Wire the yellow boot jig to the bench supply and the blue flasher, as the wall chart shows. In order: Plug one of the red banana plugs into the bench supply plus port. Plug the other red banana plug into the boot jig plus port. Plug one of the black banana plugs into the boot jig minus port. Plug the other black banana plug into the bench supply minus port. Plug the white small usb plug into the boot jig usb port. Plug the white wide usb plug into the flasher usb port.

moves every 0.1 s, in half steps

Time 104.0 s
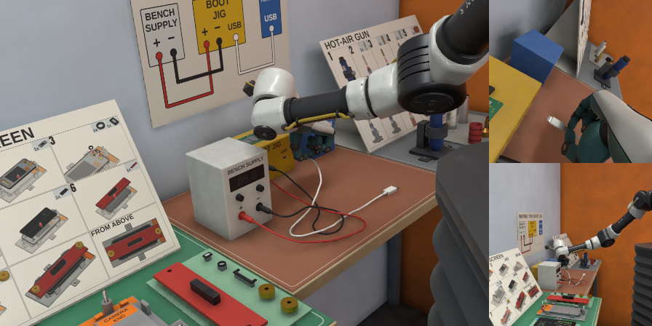C525 R522621513496599510581497558000t518538606i519553608m507545563r490543556l478542551e561557437

R509496491500504500500 B494494508
R509496491500504500500 B493493509
R510496488500504500500 B492493510
R511496490500504500500 B492492510
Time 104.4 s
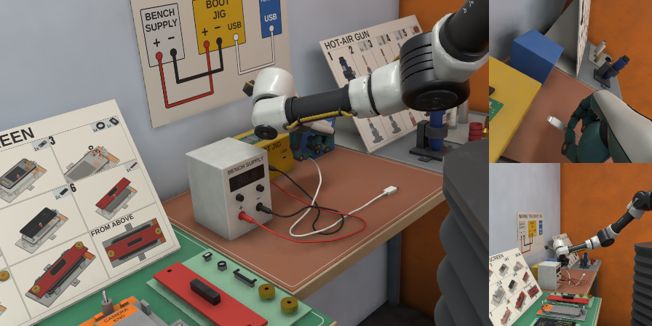C525 R522621513497599510581497558000t518538606i519553608m507545563r490543556l478542551e564557440

R512496488500504500500 B492491511
R512496488500504500500 B491491512
R512496488500506500500 B490491513
R512494488500506500500 B490490513
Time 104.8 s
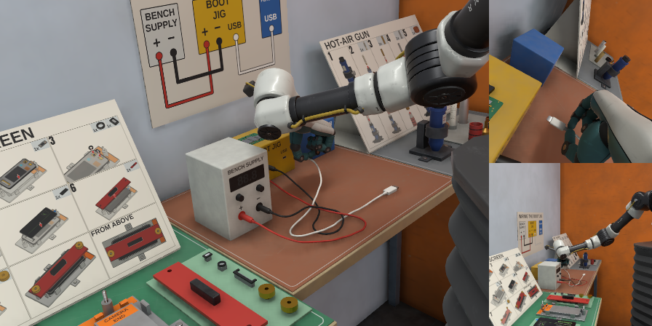C525 R522621513497599510581497558000t518538606i519553608m507545563r490543556l478542551e567557444

R514494486500506500500 B490489514
R514496488500506500500 B490489514
R514498486498506500500 B489489515
R514496486500506500500t500508495 B488489515
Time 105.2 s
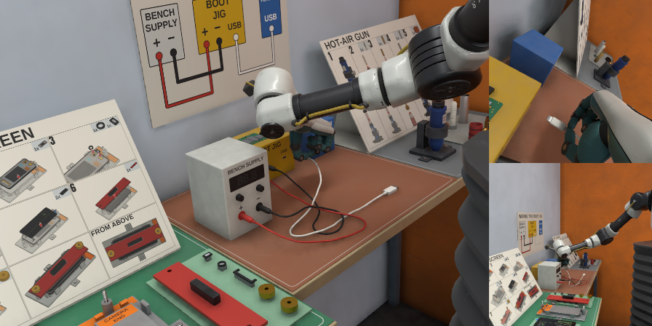C525 R522621513496599510581497558000t518538606i519553608m507545563r490543556l478542551e570556449

R516496486500506500500 B488488515
R516494486500506500500 B488488516
R514496486500508500500 B488488516
R514496484500508500500 B488488516
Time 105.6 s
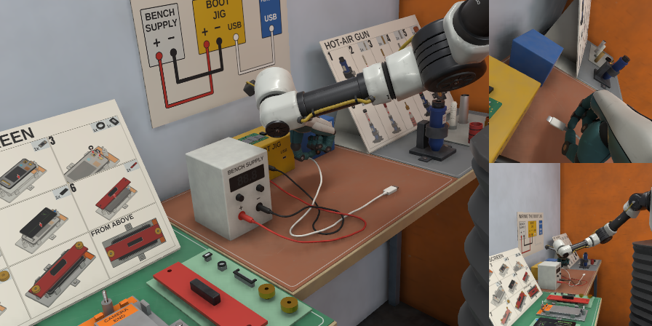C525 R523621513496599510581497558000t517538606i519554609m507545563r490543556l478542551e574555455

R514496484500506500500 B488488516
R516496486500506498500 B488488516
R516496486500508500500 B488487516
R516496486500508500500 B488487516
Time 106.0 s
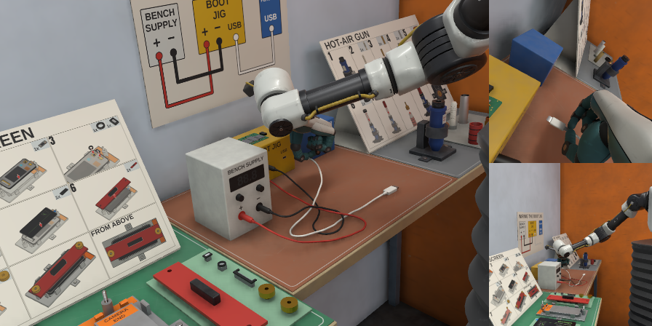C525 R523621512497599510581497558000t517538606i519554609m507545563r490543556l478542551e576554462

R514496486498506500500 B488488516
R514496486498506500500 B489489516
R514496486500506500500 B489489515
R514496484500506498500 B489489515
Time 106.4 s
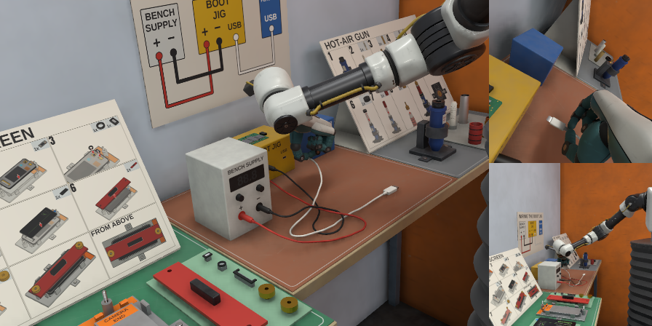C525 R522621512496599510581497558000t517538606i519554609m507545563r490543556l478542551e578552469

R512496486500506498500 B489489514
R512496488500506500500 B489489514
R513498490500506500500 B490490513
R512496488500506500500 B491490513
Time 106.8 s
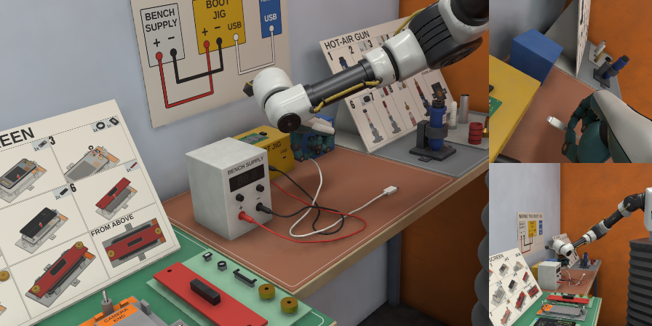C525 R522621512497599509581497558000t517538606i519554609m507545563r490543556l478542551e579550474

R512496486 B491491512
R510496488500504500500 B491491511
R510496488500504500500 B492492511
R509496491500504500500 B492492510
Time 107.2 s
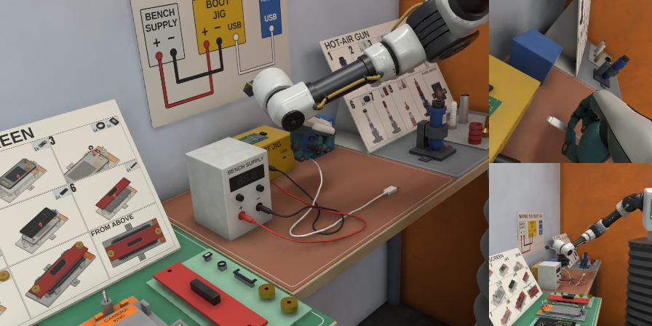C525 R523621512496599510581497558000t517538606i519554609m507545563r490543556l478542551e580548480

R509496491500504500500 B493493509
R509496493500504500500 B494494509
R507496493500504500500 B495495508
R505494491 B495495507
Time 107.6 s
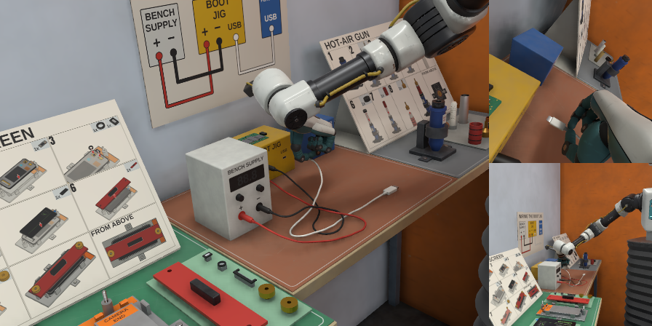C525 R522621512496599510581497558000t517538606i519554609m507545563r490543556l478542551e580547483

R505496493500502500500 B496496505
R503496495 B496496504
R503496493500502498500 B497497504
R503496495 B498498503
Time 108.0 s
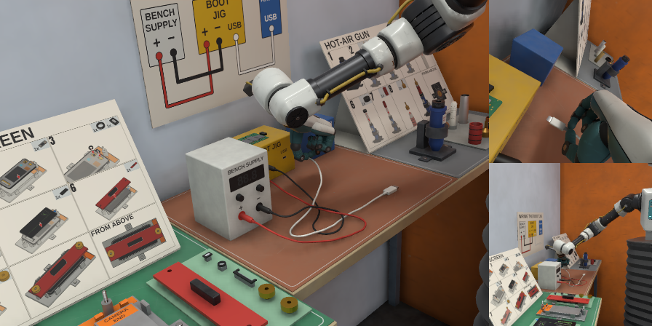C525 R522620512497599510581497558000t517538606i519554609m507545563r490543556l478542551e579546485

hold
hold
R499496496
hold
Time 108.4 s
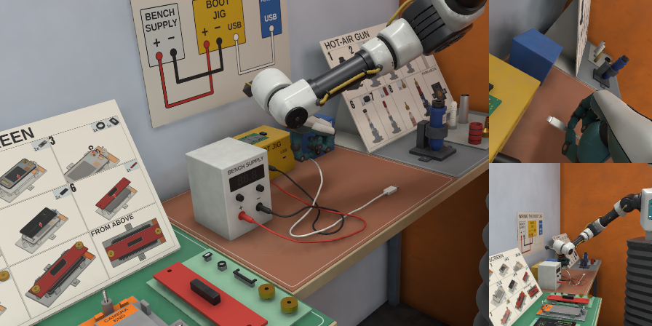C525 R523621512497599510581497558000t517538606i519554609m507545563r490543556l478542551e579547485

hold
hold
R492510515500496502500
R484520529500494502500
R486520526500494500500t500508495
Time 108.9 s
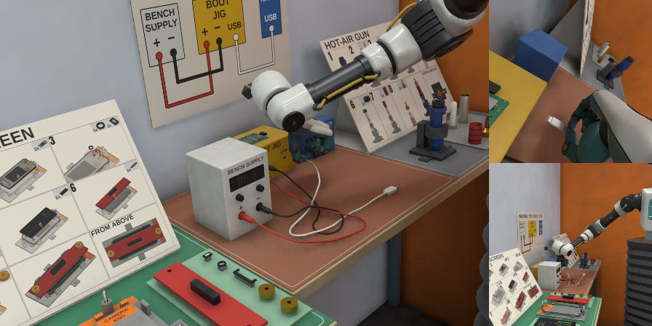C525 R521623515496599509580497560000t517538606i519554609m507545563r490543556l478542551e578550483

R490514514t500510494i502491495
R495506505t500509495i502492496
Rt500507496i501493497
Rt502505498i500494496
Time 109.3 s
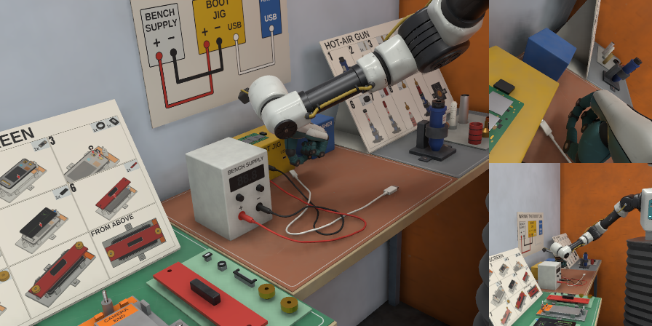C525 R519625517496600509579497561000t516541605i521551607m507545563r490543556l478542551e577553480

Rt502507497i500493496
Rt503509496i501492495
Rt503510495i502490494
Rt503512494i502489493
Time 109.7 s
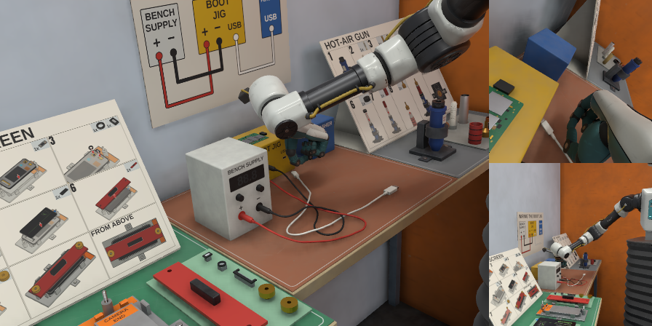C525 R519625517496600509579497561000t516541605i519551607m507545563r490543556l478542551e577553480

R500498498t504513493i503488492
Rt503509495i502491494m500501498r500501498l500501499
Rt502504498i501496497m500501497l500501498
Rt502500500i501499499m500501499r500501499l500500499
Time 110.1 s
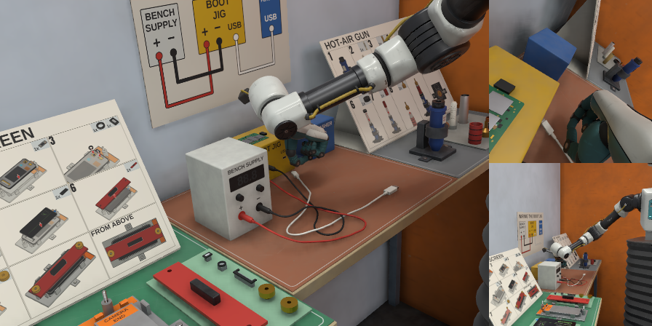C525 R519626517496599509579497561000t516541605i519550608m507546561r490544554l478543550e577553480

Ri501500499m500499503r500499502l501498502
Rt501500499m500498505r500498504l501498504
R498500500502492502500t501499499i500500499m500499505
R493508505503478506500t500494501i499506500m500499506r500499504l501499503
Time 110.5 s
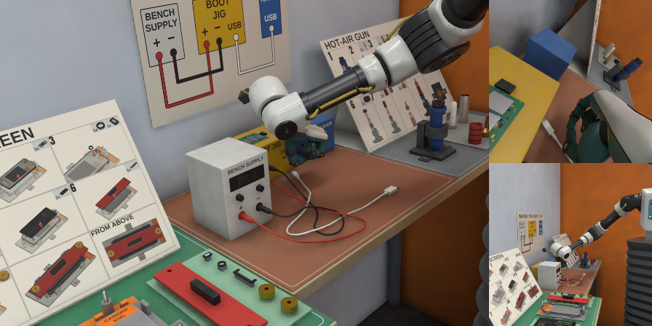C525 R519626517496599510578497563000t517540605i520552608m507544565r490542558l478541552e577553480

R489514508503466508500t500489501i498513500m500500506r500499507l501498505
R489516510503460510500t500488502i498514500m500500506r500499506l500499503
R493514507503468508500m500500506r500500504l500499502
R496506503t500497500r500500502l500500502
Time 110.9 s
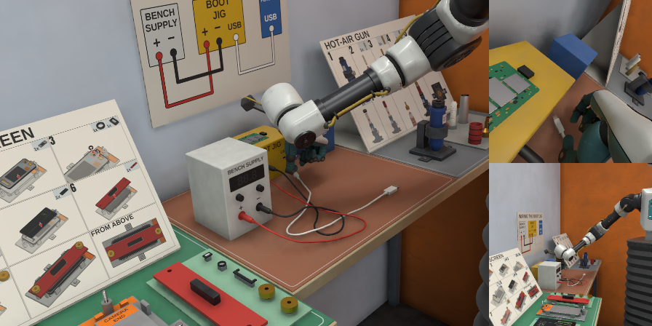C525 R517629519489599510562500578010t517529607i518565608m507544571r490541564l478539556e582553481

Ri499500500
hold
R500496498500500500500t500501500r500499501l500500502
hold
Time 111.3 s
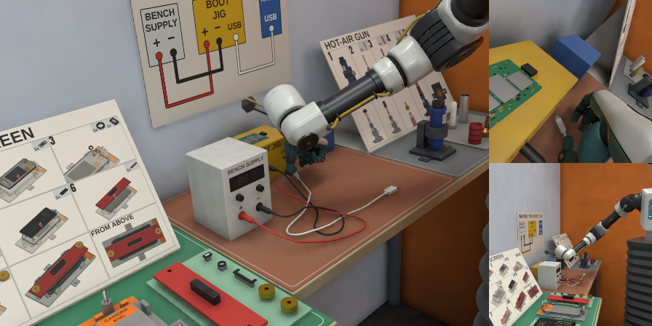C525 R517630520487599510559500581011t517528606i517566608m507544575r490540566l478539559e583553481

R500506498
R500518498500502500500l501500500
R500522498
R500518498
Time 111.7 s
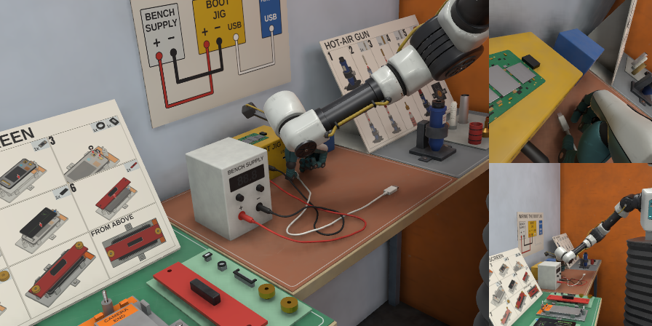C525 R516634520487599509560500580011t517529607i517566608m507544575r490540566l479539559e582556478

R500512498
R499508496
R500502498
hold
